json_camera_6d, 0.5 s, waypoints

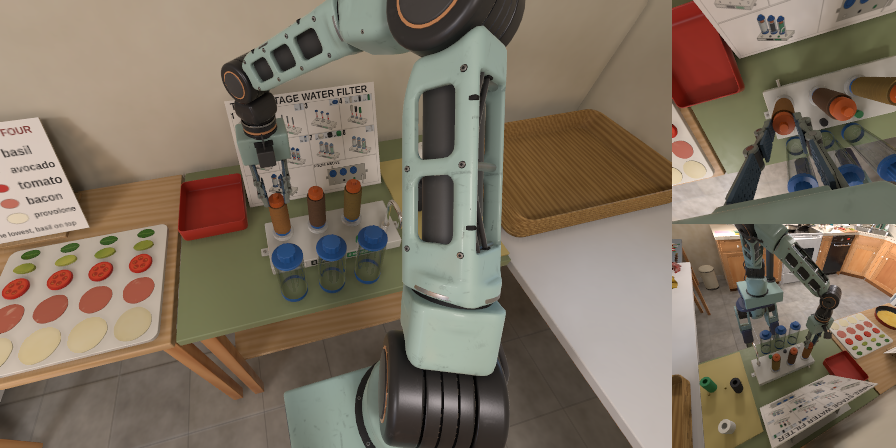R -143 -67 735, 0 63 78, 97 -20 16, 35. Base. Head -15 52. Camera 715, 0 -62 -78
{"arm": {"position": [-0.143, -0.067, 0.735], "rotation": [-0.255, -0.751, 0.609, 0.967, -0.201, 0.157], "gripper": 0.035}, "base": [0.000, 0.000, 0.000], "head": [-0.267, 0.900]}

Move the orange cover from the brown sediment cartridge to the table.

{"arm": {"position": [-0.148, -0.082, 0.708], "rotation": [-0.255, -0.757, 0.601, 0.967, -0.202, 0.156], "gripper": 0.024}, "base": [0.000, 0.000, 0.000], "head": [-0.266, 0.899]}
